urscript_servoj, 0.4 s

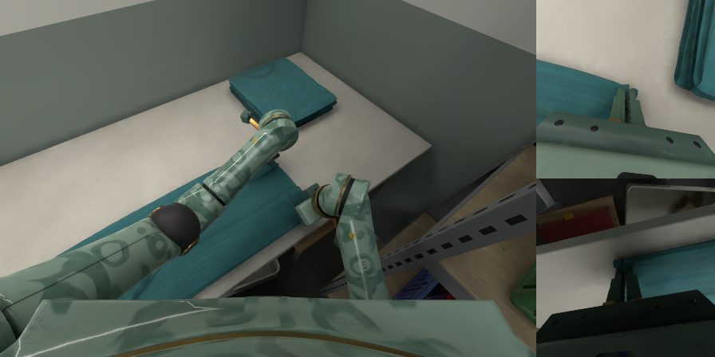R joints 0 -5 -18 124 138 121 119, 376 -98 819, 32 20 -93, -57 82 -2, 6. L joints 43 -10 -42 67 27 -114 112, 559 32 820, 39 26 -88, 57 -82 1, 5. Torso joints 332. Base. Head 0 58. Camera 136 0 1353, 53 0 -85, 0 -100 0
servoj([-0.0058, -0.0918, -0.3101, 2.1689, 2.4021, 2.1041, 2.0837]) # right
rq_move(242) # right
servoj([0.7552, -0.1741, -0.7285, 1.1725, 0.4757, -1.9871, 1.9536]) # left
rq_move(244) # left
set_torso([0.332])
set_base([0.000, 0.000, 0.0000])
set_head([0.0009, 1.0134])

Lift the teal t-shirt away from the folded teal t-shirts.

servoj([-0.0030, -0.0924, -0.3112, 2.1697, 2.3983, 2.1092, 2.0815]) # right
rq_move(255) # right
servoj([0.7548, -0.1740, -0.7268, 1.1731, 0.4759, -1.9881, 1.9517]) # left
rq_move(240) # left
set_base([0.000, 0.000, -0.0001])
